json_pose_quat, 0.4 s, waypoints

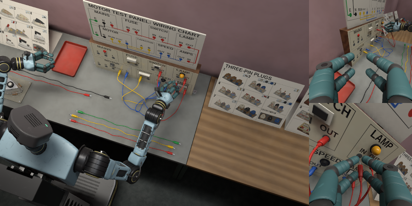R 613 -417 191, 96 -17 -21, -2 -81 58, 3, tips 18 -10 131, 19 10 131, -19 11 132, -19 -12 132. L 498 206 271, 55 -78 -29, -82 -58 -1, 23, tips 19 19 131, 19 -20 131, -19 -19 131, -19 19 131. Base. Camera -121 -527 1682, 37 11 -92, 32 -95 2
{"right": {"position": [0.613, -0.417, 0.191], "rotation": [0.249, 0.757, 0.179, 0.577], "gripper": 0.003, "thumb": [0.018, -0.010, 0.131], "index": [0.019, 0.010, 0.131], "middle": [-0.019, 0.011, 0.132], "ring": [-0.019, -0.012, 0.132]}, "left": {"position": [0.498, 0.206, 0.271], "rotation": [0.271, 0.713, -0.370, 0.529], "gripper": 0.023, "thumb": [0.019, 0.019, 0.131], "index": [0.019, -0.020, 0.131], "middle": [-0.019, -0.019, 0.131], "ring": [-0.019, 0.019, 0.131]}, "base": [0.000, 0.000, 0.000]}

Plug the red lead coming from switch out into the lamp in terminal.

{"right": {"position": [0.632, -0.417, 0.189], "middle": [-0.019, -0.013, 0.119], "ring": [-0.019, 0.013, 0.119]}, "left": {"position": [0.499, 0.207, 0.271], "rotation": [0.270, 0.716, -0.370, 0.527], "gripper": 0.022, "index": [0.019, -0.019, 0.131], "middle": [-0.019, -0.020, 0.131]}}
